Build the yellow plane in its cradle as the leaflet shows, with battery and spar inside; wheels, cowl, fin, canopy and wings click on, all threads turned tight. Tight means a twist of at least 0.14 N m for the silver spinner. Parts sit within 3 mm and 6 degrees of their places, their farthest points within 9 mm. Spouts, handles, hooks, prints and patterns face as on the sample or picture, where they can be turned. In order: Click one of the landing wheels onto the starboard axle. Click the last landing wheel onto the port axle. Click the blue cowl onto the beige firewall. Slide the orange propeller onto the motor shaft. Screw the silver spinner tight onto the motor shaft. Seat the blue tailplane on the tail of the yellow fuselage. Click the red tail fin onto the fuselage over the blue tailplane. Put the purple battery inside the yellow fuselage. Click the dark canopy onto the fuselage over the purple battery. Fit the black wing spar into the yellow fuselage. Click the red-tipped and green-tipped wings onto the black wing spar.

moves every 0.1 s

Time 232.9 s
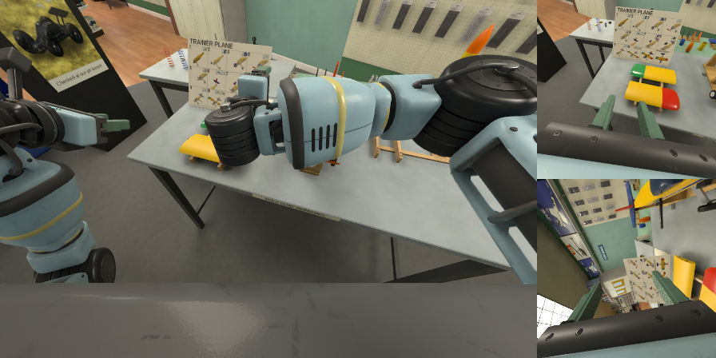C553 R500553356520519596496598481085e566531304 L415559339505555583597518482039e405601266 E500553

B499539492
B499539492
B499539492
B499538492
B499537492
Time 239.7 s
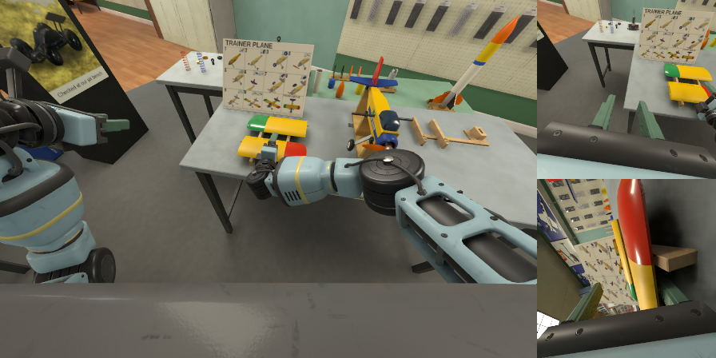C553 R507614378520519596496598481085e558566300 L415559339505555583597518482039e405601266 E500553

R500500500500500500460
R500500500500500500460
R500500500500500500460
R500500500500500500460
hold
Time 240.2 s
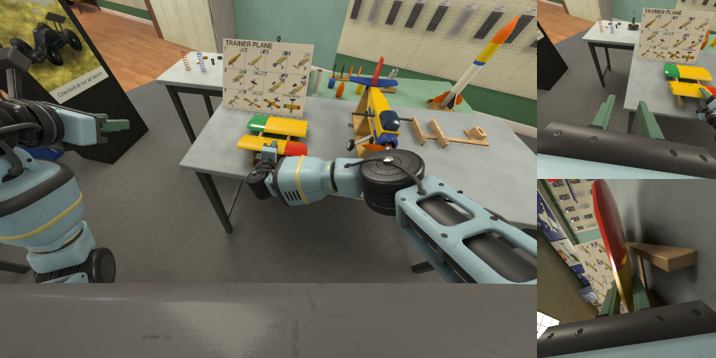C553 R507614378520519596496598481019e558566300 L415559339505555583597518482039e405601266 E500553

hold
hold
hold
R500492500e500492502 L505498503501502500540e498499499
R500483500 L512496505503505500540e496498499
R505475501501500501500 L519494508505508499536e493497498
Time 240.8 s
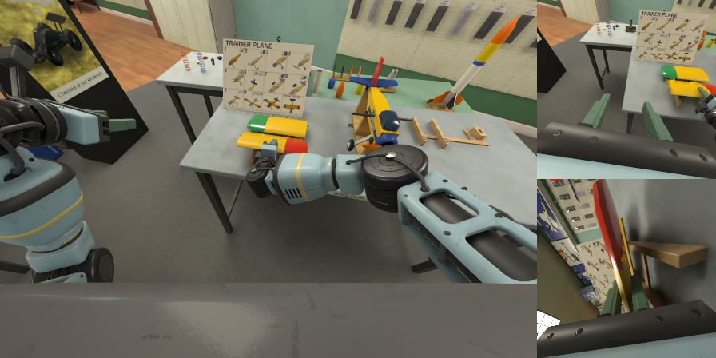C553 R507611378520519596496598481017e559563301 L417559340508553584596519479063e404601266 E500553

R512470502 L525492510505511498500e491496499
R525465504502499500500 L531490510506514497500e493495501
R536467505502498499500 L537490509507515497500
R542469505503497499500 L540490508508516495500
R544470505504496500500e546475495 L540489506507516494500
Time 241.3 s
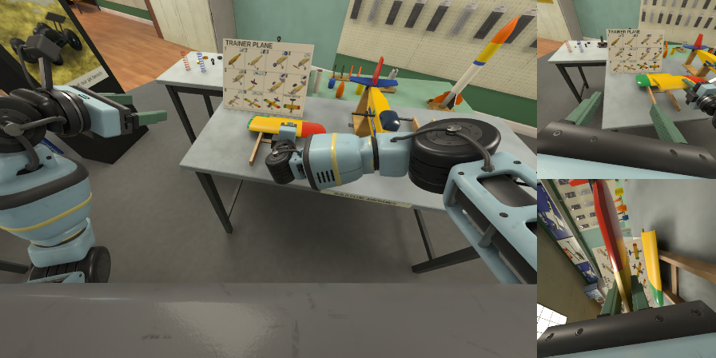C553 R520595380518517597497599484017e577550302 L433554345530544585590518460085e404600267 E500553

R545473506504496500500e547476491 L539490503506516493500
R546474506504496499500e545479488 L539490500506515492500
R547476505504496499500e543482485 L538491498505515491500
R547475506504496500500e543483481 L537489496504515490500
R548476506504497499500e542486478 L535490495503514489500
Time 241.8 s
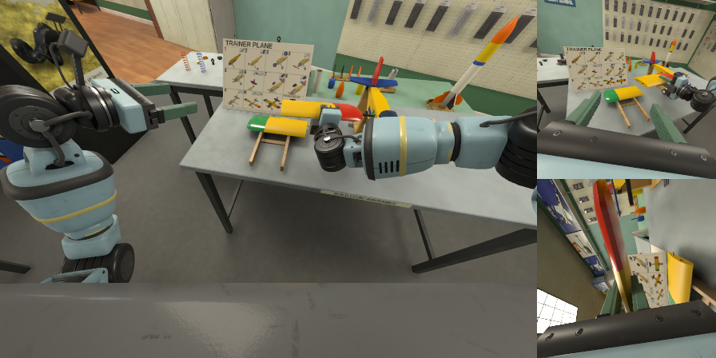C553 R548580383510509599498600491017e602539295 L457548345562526574575509434085e414603270 E500553

R548477506504497499500e538487477 L533490493502514488500
R548478505504496499500e536488475 L531490492501513488500
R548478505504496500500 L528490492500512487500
R549479505503496500500 L525490492499511486500
R549479505503497499500 L522490493498510485500
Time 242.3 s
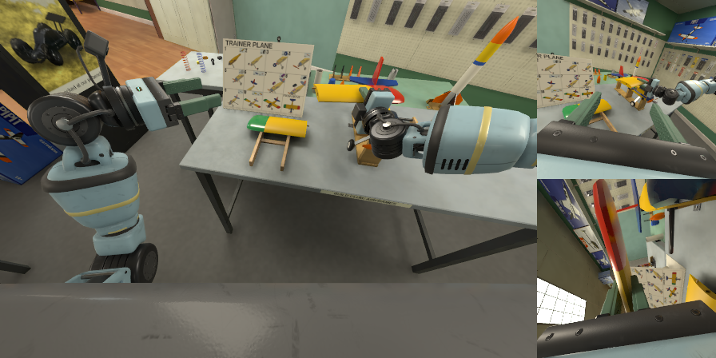C553 R572569386503503600499600497017e622534281 L472543342581510558559496419085e425605271 E500553

R544481505503498499500e521494477 L519490494497509485500
R538484504 L516491495496508484500
R528488503 L513492497495507484500
R519493502 L510493499494506484500e524505496
R510496501 L507494501494504486500e522504497
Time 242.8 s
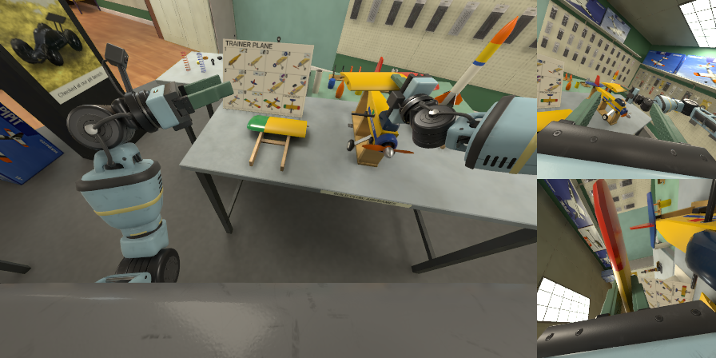C553 R592561388501500600500600500017e630533271 L481538339589488545541475412085e438608269 E500553

L504496503494503488500e517503496
L501497503495502491500
L500498502497501494500
hold
hold
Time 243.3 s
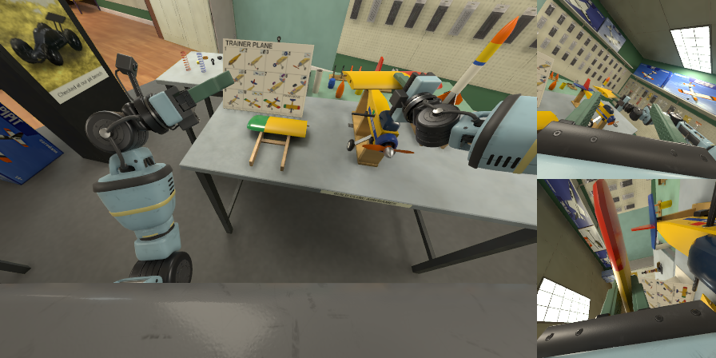C553 R594560388501500600500600500017e630532271 L483536340587476542531460414085e443609268 E500553

hold
L500500500e492501499
Le475502499
L500500500e463501499
Le460498499
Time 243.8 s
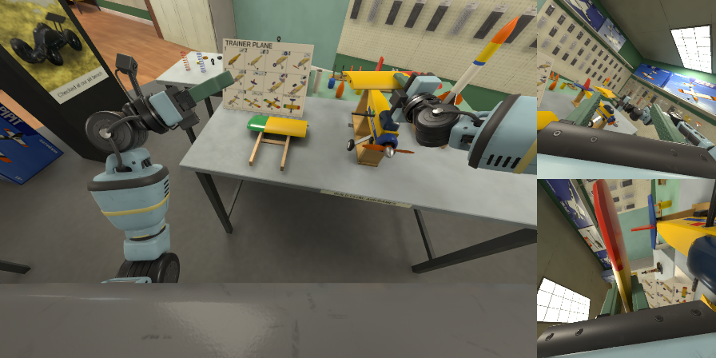C553 R593560388501500600500600500017e630532271 L483536340587476543531461414085e434609267 E500553

L500499500e461495499
Le461493499
Le461490499
Le462488500
Le464485500
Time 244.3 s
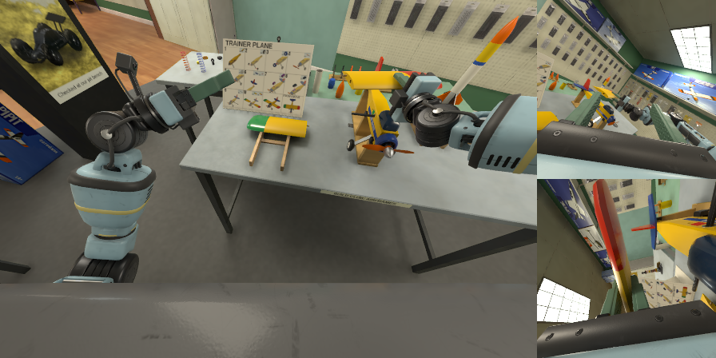C553 R594560388501500600500600500017e630532271 L483536340587476542531461414085e413604267 E500553

L500499500e465483500
Le467481501
Le469480501
Le471478501
Le474477501
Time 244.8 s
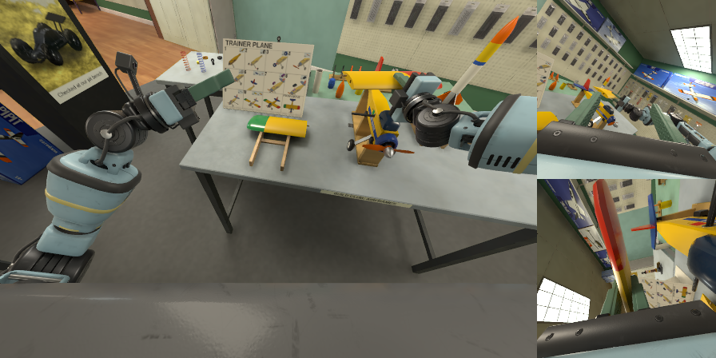C553 R594560388501500600500600500017e630532271 L483536340587476542531461414085e395593268 E500553

L501500500e477478502
Le479478502
Le482479501
L499499501499500498500
L499500502497500496500
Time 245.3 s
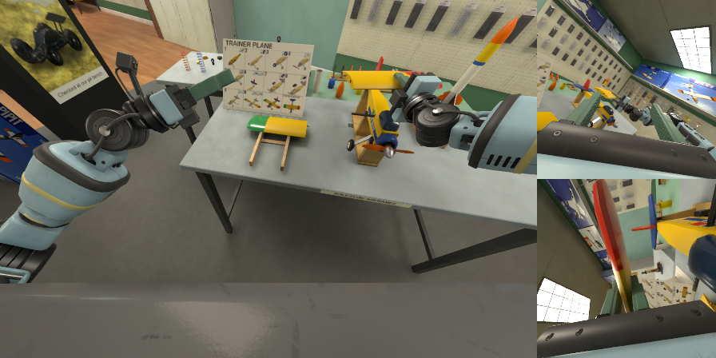C553 R594560388501500600500600500017e630532271 L483536340587475543531460414085e385583269 E500553

L500500504495500493500
L499499507494500491500
L497501511492499489500
L495503513490498487500
L493505516489497486500
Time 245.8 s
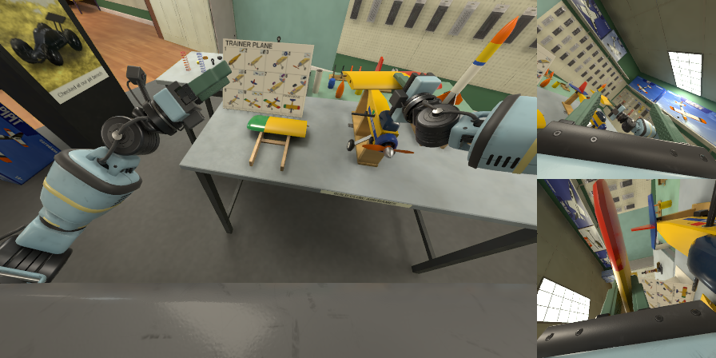C553 R594560388501500600500600500017e630532271 L482537345581466548523443421085e390589268 E500553

L490508518488496486500
L489511519488496487500
L488515520487495488500
L486517521487493489500
L485519521487492490500
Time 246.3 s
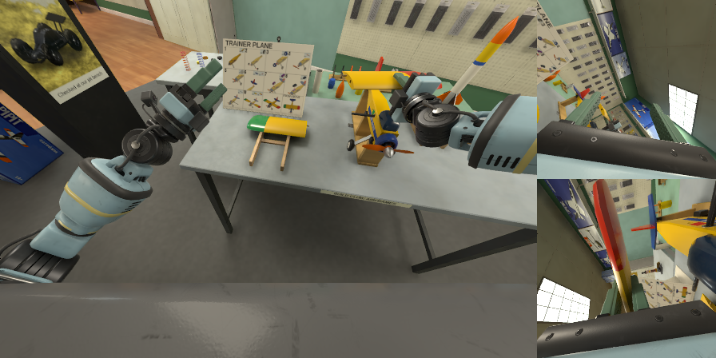C553 R594560388501500600500600500017e630532271 L475543356567461564513422439085e390591267 E500553

L484523521487492491500
L482525521486491491500
L482528520486491492500
L480530519486490493500
L479532517486490494500
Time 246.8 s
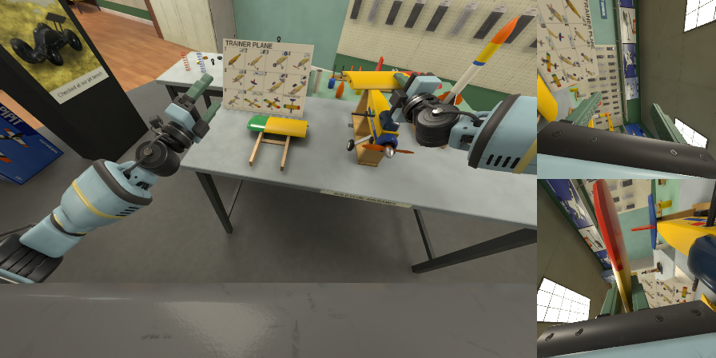C553 R594560388501500600500600500017e630532271 L467556366550469581508409460085e386586267 E500553

L478533515487489495500
L478536514487489496500
L477537512486489496500
L476538509486488496500
L475539507486488497500
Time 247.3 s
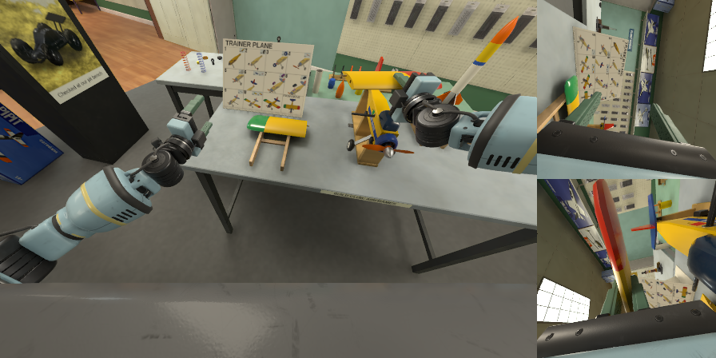C553 R594560388501500600500600500017e630532271 L453577374527490596504401489085e384585266 E500553

L474540504486488498500
L473539502487488499500
L476535500488489499500
L479530498490490499500
L484524498492492500500
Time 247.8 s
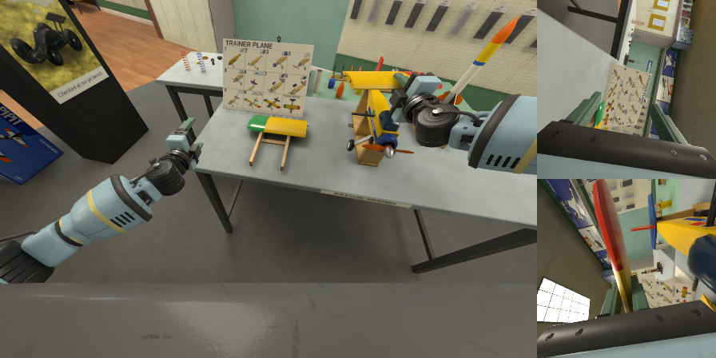C553 R594560388501500600500600500017e630532271 L439597375506513599501401513085e384587263 E500553

L488518498493495500500
L492510498496497500500
hold
L500501500
hold
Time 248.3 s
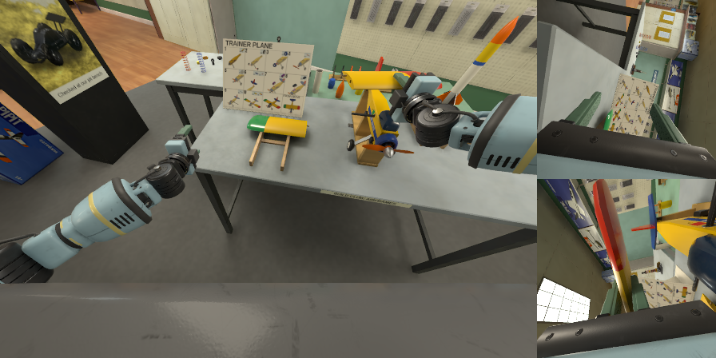C553 R594560388501500600500600500017e630532271 L435603374500519598500402519085e384587263 E500553

hold
hold
B500499499
B503495496
B507489491
B511482485
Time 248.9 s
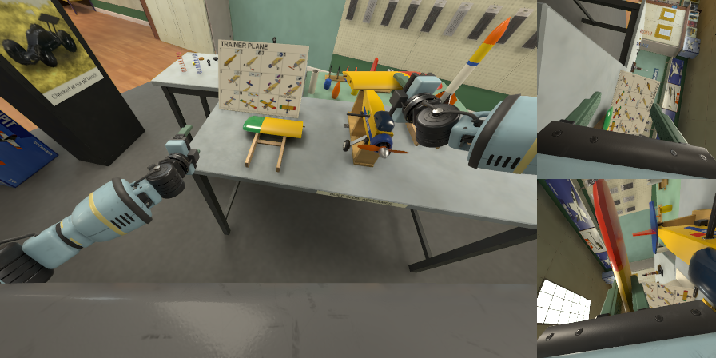C553 R594560388501500600500600500017e630532271 L436603374501519598500402519085e383587262 E500553

B514476479
R502501501500499500500 B517471475
B518468473
B519467471
B519467471
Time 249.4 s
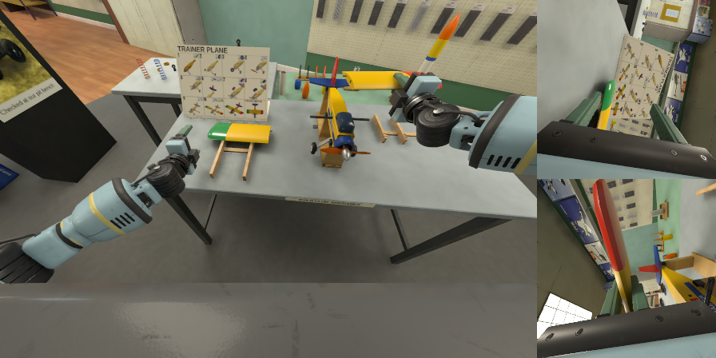C553 R594560388500500600500600500017e630533271 L435603374501519598500402519085e384587263 E500553

B518468473
B516471476
B514477479
B511482484
B507488490
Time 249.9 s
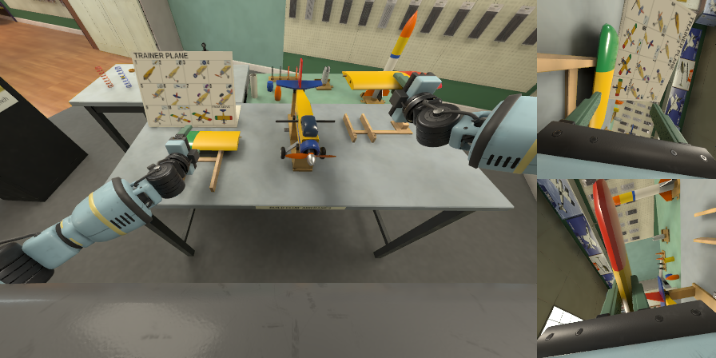C553 R593560388500500600500600500017e629533271 L435603374500519598500402519085e383587262 E500553

B503495496
L499499499
hold
hold
hold
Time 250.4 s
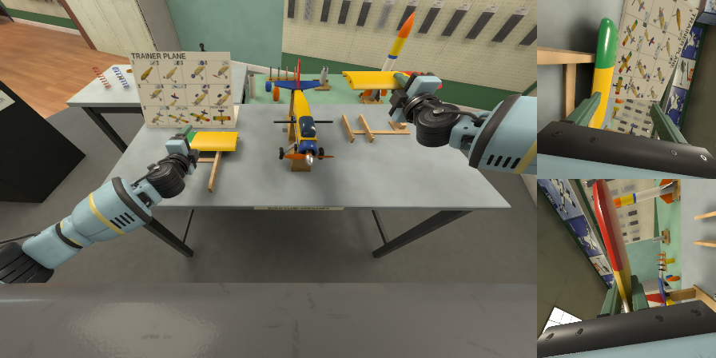C553 R594560388500500600500600500017e631533271 L435603374501519598500402519085e384587263 E500553

hold
hold
hold
hold
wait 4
L500506498
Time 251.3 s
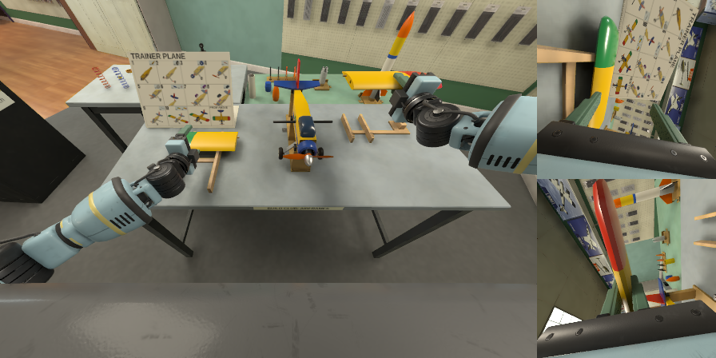C553 R593560388500500600500600500017e630533271 L435603374501519598500402519085e384587263 E500553

L501513497
L501518499
L501519504
L500515513
L500509519
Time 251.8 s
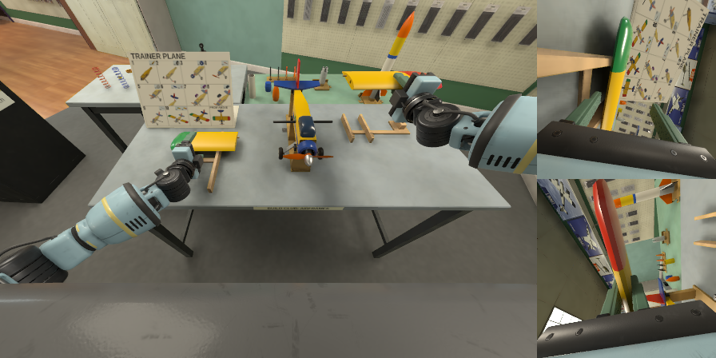C553 R593560388500500600500600500017e630533271 L436611376501519598500402519085e387591263 E500553

L500505521
L500504521
L500504522
L500504521
L500504518
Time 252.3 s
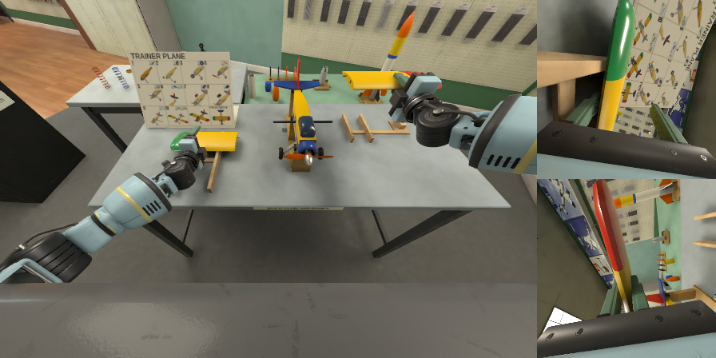C553 R593560388500500600500600500017e630533271 L436614389501519598500402519085e395592270 E500553

L500503514
L500502508
hold
hold
L500499500500500500460
L500500500500500500460
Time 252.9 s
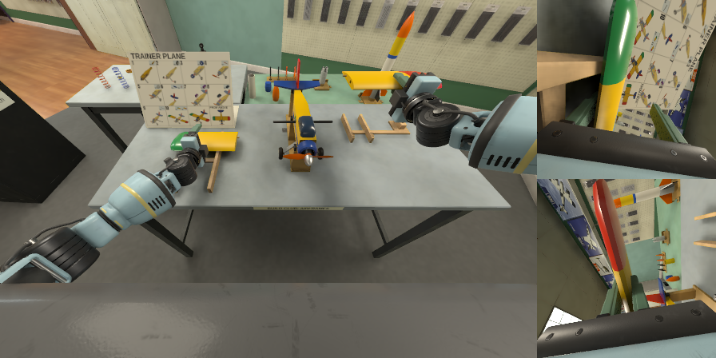C553 R593560388500500600500600500017e630533271 L436614392501519598500402519085e398592272 E500553

L500500500500500500460
L500500499500500500460
L500500500500500500460
L499500500500500500460
L500499500500500500472
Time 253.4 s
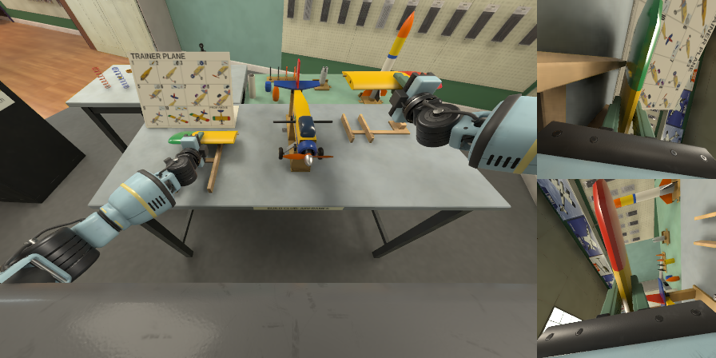C553 R593560388500500600500600500017e630533271 L436614392501519598500402519017e398592272 E500553

hold
L500500500
hold
hold
R502507500 L500493500
R506516500 L501484500
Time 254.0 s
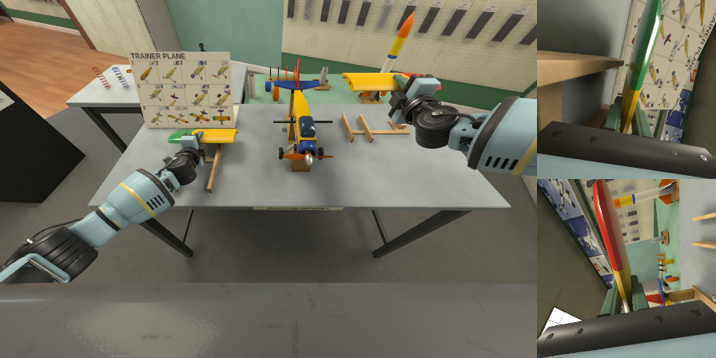C553 R594562388500500600500600500017e631533271 L436612392501519598500402519017e397591272 E500553

R510527499 L504474500501500500500e491488505
R512536499 L509467498503500500500e493488506
R511544499 L521465497505500500500
R507548499e494522507 L534469495507500500500
R499545498500501500500e490519511 L544477494509500500500
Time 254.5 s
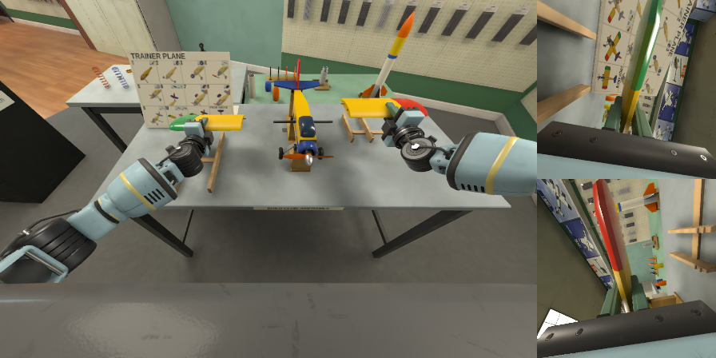C553 R599584387500500600500600500017e629544272 L447595390500510599500401510017e397588275 E500553

R491534499 L548483495509500500500
R486520500 L545489496507500500500
R485510500 L539495496505500500500
R491502500 L529498498503500500500
L520499499
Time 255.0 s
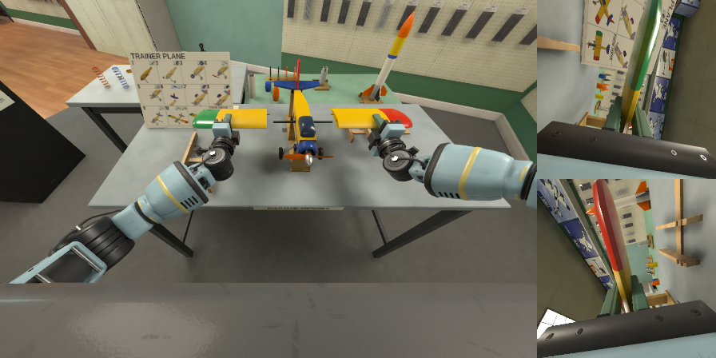C553 R593592387501500600500600500017e625549277 L468591389501500600500400500017e412594279 E500553

L510500500
hold
hold
hold
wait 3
R497501499 L503500499
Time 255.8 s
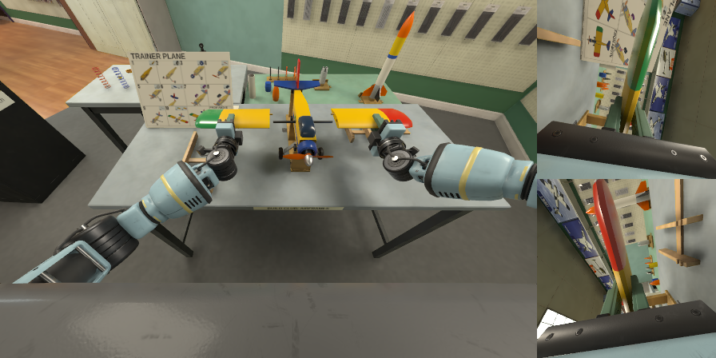C553 R593592387501500600500600500017e625549277 L470591389501500600500400500017e414594280 E500553

R494502498500499500500 L506500498501500500500
L505500498
hold
hold
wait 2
R494500500499500501500 L506500500500500501500
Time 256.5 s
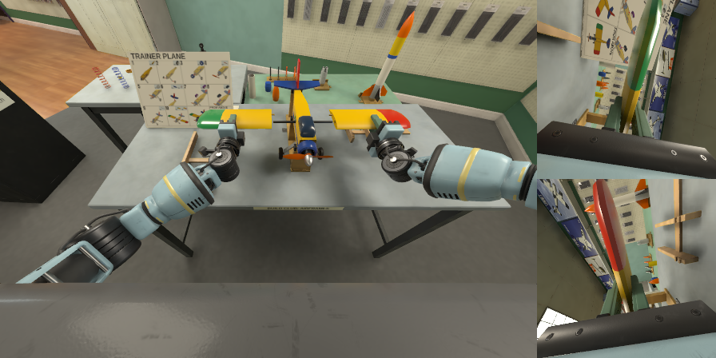C553 R591592387500500600500600500017e625549277 L471591388501499600500400499017e415595280 E500553

R489500500 L511500500e508498505
R485500500 L515500500e511498506
R483500500 L516500500
R483499500 L517500500
R483499500e492499508 L517500500
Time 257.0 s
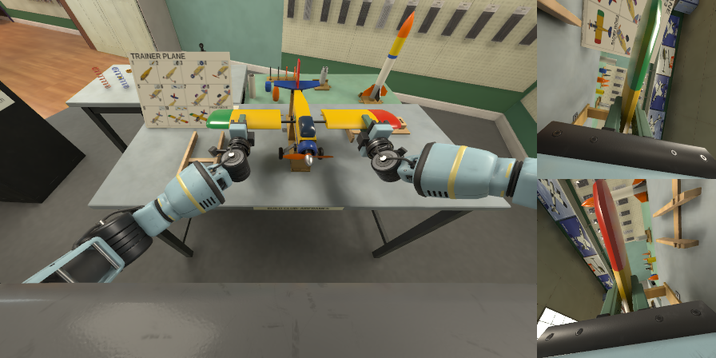C553 R583592387500501600499600499017e622550280 L480591388501499600501400499017e421594282 E500553

R482500500e491499509 L518500500
R483500500 L517500500
R483500500 L517500500
R483500500 L516500500
R484500500 L515500500
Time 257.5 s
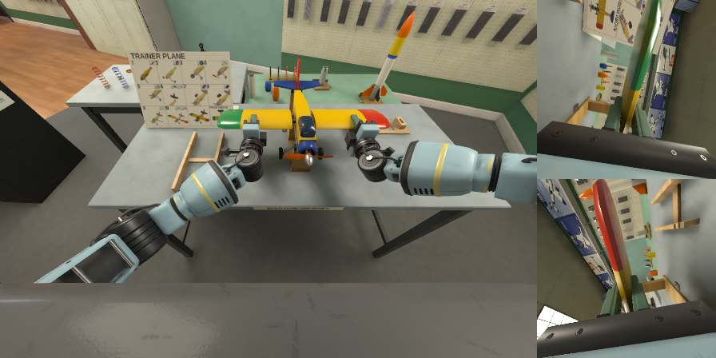C553 R573592387500501600499600499017e618550284 L490591388501499600501400499017e429594283 E500553

R486499500 L514500499
R484500500500498500500 L516500498500502500500
R481500500500496501500e493499506 L518499496500504500500
R472501499499493501500e491498507 L526499494500507500500
R464500499499492501500e489499508 L533498492500509499500
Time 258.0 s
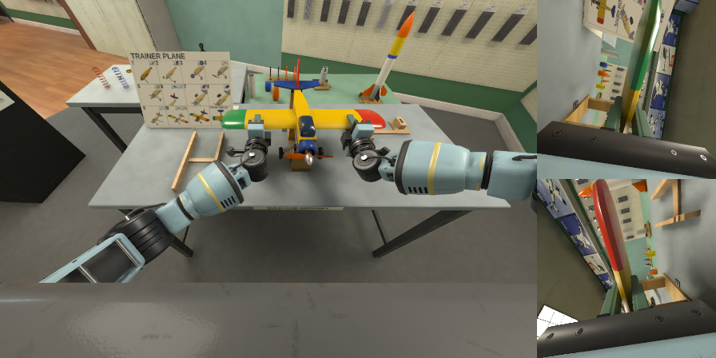C553 R570593387500500600500600500017e616550286 L493591388501499600501400499017e433595284 E500553

R464500499 L533498492
R471501498 L527499493
R485500498499496501500 L515499495500503500500
R496500498500498501500 L505500498500501500500
R504500499500500501500 L497500500500499501500
